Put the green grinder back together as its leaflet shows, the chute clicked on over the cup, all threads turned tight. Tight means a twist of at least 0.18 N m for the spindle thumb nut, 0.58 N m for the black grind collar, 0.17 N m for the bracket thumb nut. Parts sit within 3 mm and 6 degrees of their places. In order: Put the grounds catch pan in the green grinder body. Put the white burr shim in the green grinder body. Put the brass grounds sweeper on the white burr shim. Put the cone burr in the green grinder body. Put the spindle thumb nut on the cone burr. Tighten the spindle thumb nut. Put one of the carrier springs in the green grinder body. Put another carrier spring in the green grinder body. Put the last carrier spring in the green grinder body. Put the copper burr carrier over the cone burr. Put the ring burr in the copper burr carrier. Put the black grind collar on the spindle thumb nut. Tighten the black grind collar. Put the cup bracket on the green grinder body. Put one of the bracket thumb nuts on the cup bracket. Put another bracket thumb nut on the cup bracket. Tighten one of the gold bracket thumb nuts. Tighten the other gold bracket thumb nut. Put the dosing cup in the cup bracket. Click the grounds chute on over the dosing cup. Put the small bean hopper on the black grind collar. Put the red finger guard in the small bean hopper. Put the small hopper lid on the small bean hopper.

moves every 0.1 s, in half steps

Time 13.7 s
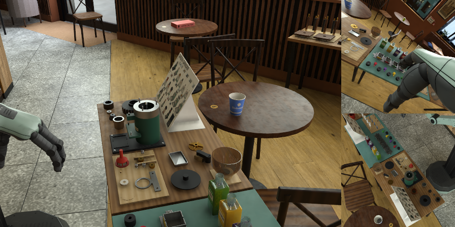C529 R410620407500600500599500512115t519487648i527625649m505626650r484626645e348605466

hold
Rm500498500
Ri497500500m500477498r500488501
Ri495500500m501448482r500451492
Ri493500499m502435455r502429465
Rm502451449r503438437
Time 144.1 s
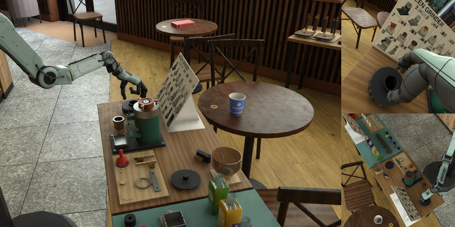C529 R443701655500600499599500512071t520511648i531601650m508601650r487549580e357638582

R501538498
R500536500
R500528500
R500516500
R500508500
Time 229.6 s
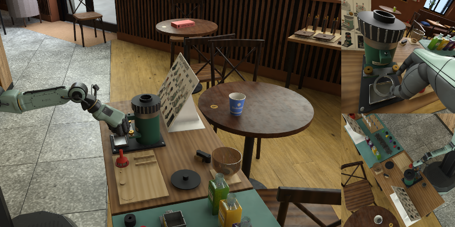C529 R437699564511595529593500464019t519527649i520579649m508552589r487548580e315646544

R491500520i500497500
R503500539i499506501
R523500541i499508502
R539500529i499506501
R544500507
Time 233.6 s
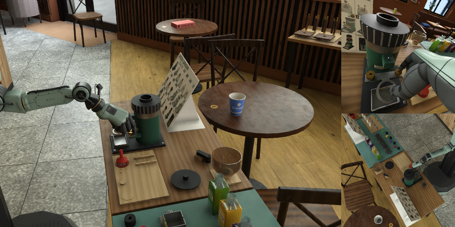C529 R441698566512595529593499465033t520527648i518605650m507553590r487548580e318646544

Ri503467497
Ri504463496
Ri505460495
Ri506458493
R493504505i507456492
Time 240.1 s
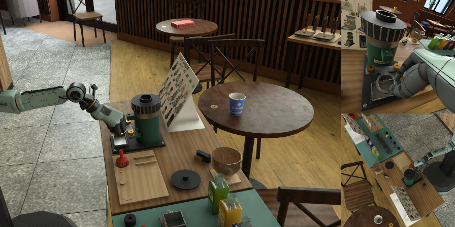C529 R434699565511595529593500464005t520529648i525554640m507553590r487548580e314646543

Rt497497500i496517506
R505502499t499499500i495528510
Ri495528509
Ri498515504
Rt500503500
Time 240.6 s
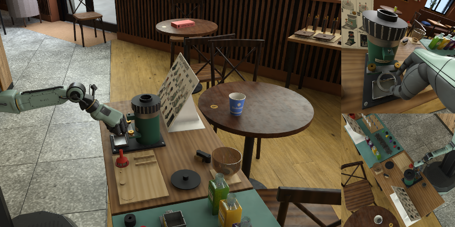C529 R434699565511595529594500465022t519527649i520583650m508553590r487548580e313646543

R504500505
R509500505t500501500
R509502505t501501500
R507502504t502502500
R505500503t503504500
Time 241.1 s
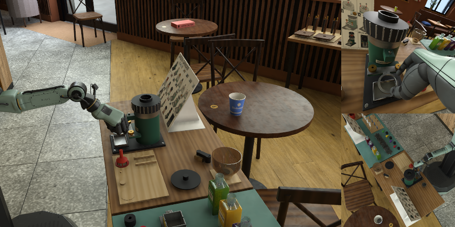C529 R436699566511595529594500465025t517524649i520584650m508553590r487548580e315646543

R502498504t504505500
R499494502t504505499
R494488499t503505499
R490484497t500501500
R490484497t498498500
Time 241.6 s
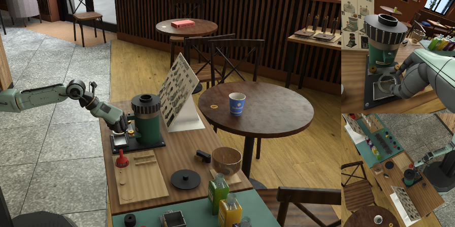C529 R434696566511595529594500465019t521530649i520584650m508553590r487548580e313646543

hold
hold
hold
hold
R530498501
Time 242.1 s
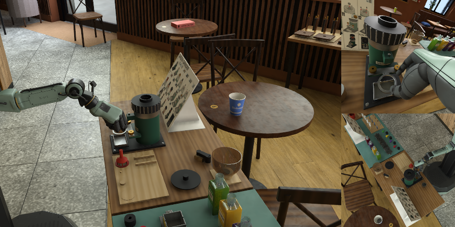C529 R435695566511595529594500465022t519527648i520584650m508553590r487548580e313646543

R557498501
R564500497
R552504493
R528510495500502500500i499503500
R505520499
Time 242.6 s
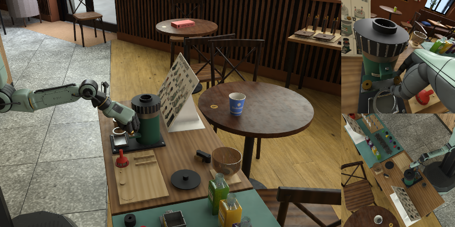C529 R447697565510595529593501464022t519527648i520584650m508553590r487548580e326646545

R497518501
R500512500
hold
R497504501
R486504504
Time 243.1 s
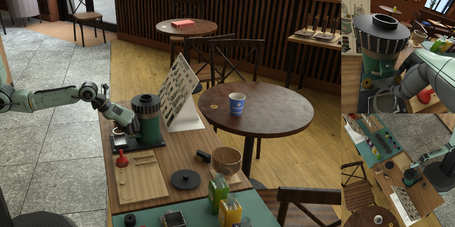C529 R447698565511595529593500464022t519528648i520586650m508553590r487548580e326646545

R474504506
R466502506i500497500
R465502505i500492499
R467504502i501486499
R468506500i501479498
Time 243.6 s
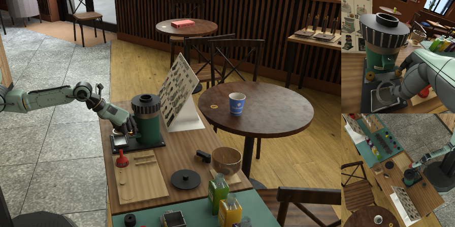C529 R441698566512595529593499464032t519527648i518604651m507553590r487548580e320646544

Ri502473498
Ri503467497
R482504503i503463496
Ri504459494
Ri505456493
Ri506453491
